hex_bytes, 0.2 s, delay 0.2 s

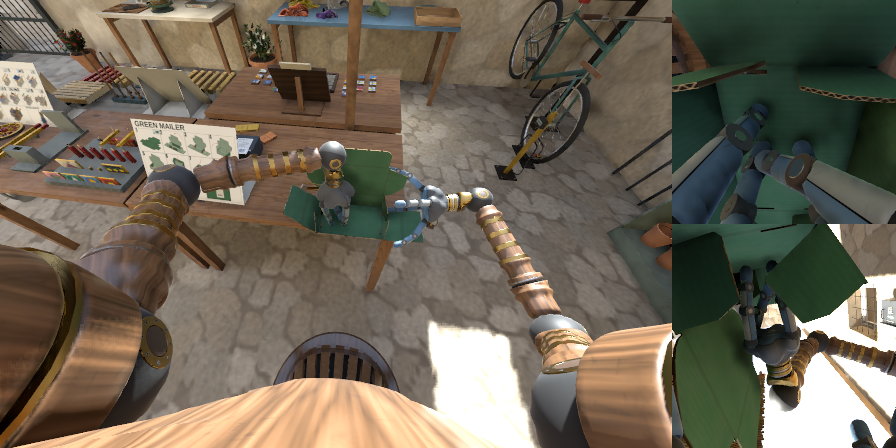R 192 616 488, -99 16 1, -14 -82 -56, 195, tips 0 -129 166, 129 0 166, 0 129 166, -131 0 165. L 4 709 525, 6 100 -2, -61 5 79, 0, tips 0 -27 161, 32 -5 190, -1 -35 190, -32 -4 189. Base. Camera 1541, 0 83 56, 100 0 0

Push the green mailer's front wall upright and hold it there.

7DC7EC84588471A85E00080081680E7F28008048007F08088117FF80B800800800800800800FFF8008008007FB8027F4800800800800800800800800800
